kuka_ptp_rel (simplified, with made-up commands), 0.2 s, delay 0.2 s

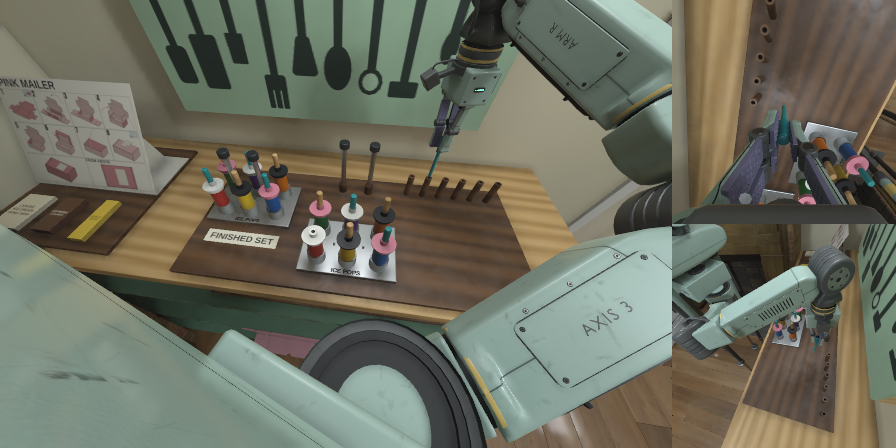R joints 47 114 -73 87 -66 107 -73, 727 16 238, 1 -1 -100, -86 -52 0, 11. Torso joints 611. Base. Head 26 52. Camera 224 33 514, 55 27 -79, 44 -90 0

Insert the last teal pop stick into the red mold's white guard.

PTP_REL {A1 -1.82, A2 1.53, A3 1.10, A4 4.57, A5 2.84, A6 -1.63, A7 6.88}
GRIP(0.3)
